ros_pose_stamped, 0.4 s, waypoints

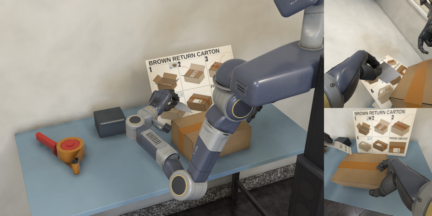R 353 -38 163, 3 62 -78, 98 -19 -11, 72, tips 15 3 125, 24 90 126, 6 90 126, -10 40 66, -21 39 60. L 483 196 214, 43 -73 -52, -27 45 -85, 0, tips 15 -45 123, 21 -56 125, 4 -56 125, -13 -52 121, -28 -54 109. Base. Camera -826 867 1053, 78 -37 -51, -44 -90 -2
right_pose: {position: {x: 0.3534, y: -0.0377, z: 0.1632}, orientation: {x: -0.740, y: -0.587, z: -0.218, w: 0.246}}
right_gripper: {position: 0.0719}
right_thumb: {thumb_x: 0.0151, thumb_y: 0.0033, thumb_z: 0.1248}
right_index: {index_x: 0.0236, index_y: 0.0903, index_z: 0.1256}
right_middle: {middle_x: 0.0057, middle_y: 0.0901, middle_z: 0.1258}
right_ring: {ring_x: -0.0096, ring_y: 0.0404, ring_z: 0.0658}
right_little: {little_x: -0.0212, little_y: 0.0389, little_z: 0.0599}
left_pose: {position: {x: 0.4832, y: 0.1960, z: 0.2141}, orientation: {x: -0.232, y: 0.842, z: -0.470, w: 0.128}}
left_gripper: {position: 0.0000}
left_thumb: {thumb_x: 0.0154, thumb_y: -0.0452, thumb_z: 0.1229}
left_index: {index_x: 0.0208, index_y: -0.0563, index_z: 0.1251}
left_middle: {middle_x: 0.0037, middle_y: -0.0561, middle_z: 0.1247}
left_ring: {ring_x: -0.0126, ring_y: -0.0521, ring_z: 0.1211}
left_little: {little_x: -0.0281, little_y: -0.0539, little_z: 0.1088}
base: {forward: 0.0000, left: 0.0000, turn_left: 0.000}

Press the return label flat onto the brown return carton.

right_pose: {position: {x: 0.3534, y: -0.0377, z: 0.1631}, orientation: {x: -0.740, y: -0.587, z: -0.218, w: 0.246}}
right_gripper: {position: 0.0716}
right_thumb: {thumb_x: 0.0151, thumb_y: 0.0040, thumb_z: 0.1247}
right_index: {index_x: 0.0235, index_y: 0.0900, index_z: 0.1256}
right_middle: {middle_x: 0.0054, middle_y: 0.0905, middle_z: 0.1258}
right_ring: {ring_x: -0.0097, ring_y: 0.0399, ring_z: 0.0655}
right_little: {little_x: -0.0210, little_y: 0.0389, little_z: 0.0599}
left_pose: {position: {x: 0.4292, y: 0.1213, z: 0.2171}, orientation: {x: -0.079, y: 0.870, z: -0.485, w: 0.043}}
left_gripper: {position: 0.0003}
left_thumb: {thumb_x: 0.0172, thumb_y: -0.0533, thumb_z: 0.1199}
left_index: {index_x: 0.0209, index_y: -0.0501, index_z: 0.1222}
left_middle: {middle_x: 0.0041, middle_y: -0.0528, middle_z: 0.1239}
left_ring: {ring_x: -0.0126, ring_y: -0.0520, ring_z: 0.1211}
left_little: {little_x: -0.0280, little_y: -0.0538, little_z: 0.1089}
base: {forward: 0.0001, left: 0.0000, turn_left: 0.000}
